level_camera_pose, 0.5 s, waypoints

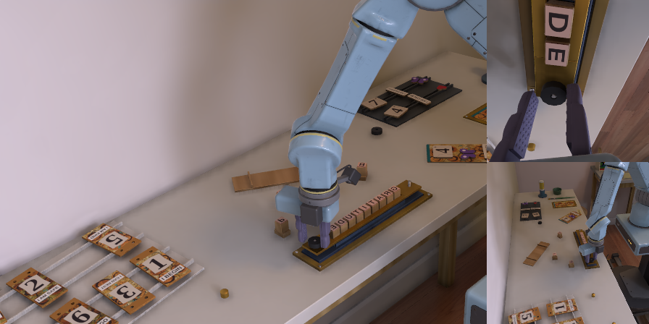R 57 746 995, 0 100 0, 86 1 -51, 32. Camera 788, -5 50 86, 99 11 0
R514686499500600500586501449032

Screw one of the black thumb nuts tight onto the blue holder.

R514686503500600500582500557032
